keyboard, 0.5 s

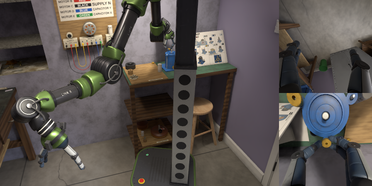R 233 644 1947, 0 100 0, -95 0 -30, 16, tips 0 -17 145, 12 17 146, -12 17 146. L -305 597 580, 0 100 0, 98 0 -19, 126, tips 0 75 145, 12 -74 147, -12 -74 147. Base. Camera 806, -2 49 87, 100 5 0

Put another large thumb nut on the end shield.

R> z8 thumb 0 -10 2 index 0 11 2 middle 0 10 2
